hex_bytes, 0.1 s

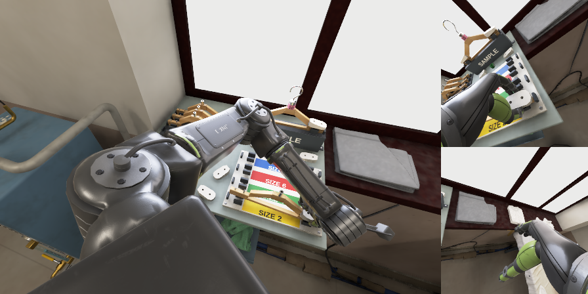R 516 241 154, 0 100 0, 81 0 59, 96, tips 15 -12 123, 21 106 124, 4 106 125, -13 107 122, -28 104 102. L 282 593 250, -2 100 2, -24 1 -97, 32, tips 16 -24 124, 23 -71 126, 6 -71 125, -10 -43 56, -22 -42 51. Base. Head 54 48. Camera 640, 0 74 67, 100 0 0

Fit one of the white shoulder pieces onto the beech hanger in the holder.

8008008008008008000008008008008008008008008008008008008008008008008047FF7F4800800800D2880082680D8047E28078027DC80B800800800800800800800800800800800
